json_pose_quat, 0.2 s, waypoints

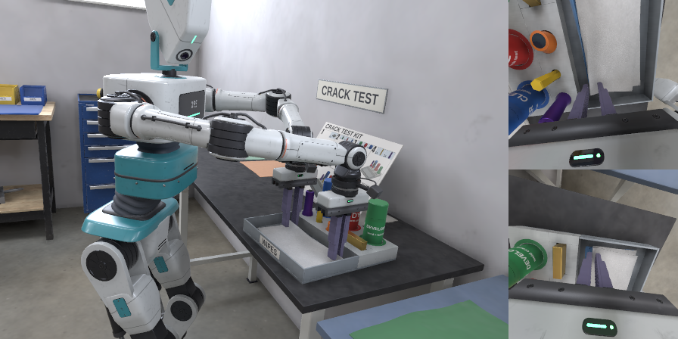R 602 -161 30, 0 0 -100, -76 -65 0, 8. L 467 -5 31, 0 0 -100, -76 -65 0, 22. Base. Camera 550 -1066 489, -18 94 -28, 97 21 8
{"right": {"position": [0.602, -0.161, 0.030], "rotation": [0.001, 0.909, -0.417, 0.001], "gripper": 0.008}, "left": {"position": [0.467, -0.005, 0.031], "rotation": [0.001, -0.910, 0.415, 0.000], "gripper": 0.022}, "base": [0.000, 0.000, 0.000]}

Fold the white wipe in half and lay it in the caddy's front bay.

{"right": {"position": [0.604, -0.158, 0.031], "rotation": [0.001, 0.909, -0.418, 0.002], "gripper": 0.022}, "left": {"position": [0.469, -0.003, 0.032], "rotation": [0.001, -0.909, 0.416, 0.000]}}
